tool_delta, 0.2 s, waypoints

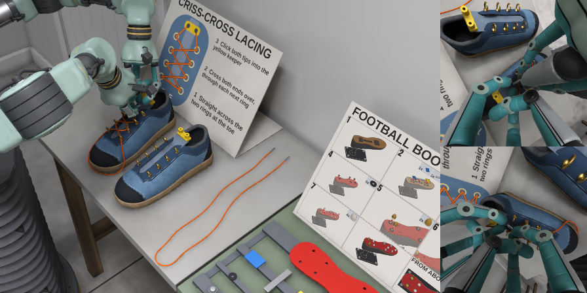R -215 861 1034, 21 88 42, -69 44 -58, 8, tips 0 24 114, 5 3 143, -6 2 144. L -201 856 1055, -4 89 -45, -64 -36 -67, 21, tips 0 -28 102, 12 -7 147, -12 -7 147. Base. Camera 1000, 0 70 72, 100 0 0

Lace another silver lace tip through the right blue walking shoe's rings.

R509512508497491513506t500499500i485498491m516499491 L511484496503490497500t500500499i500500500m500499500 B500500500
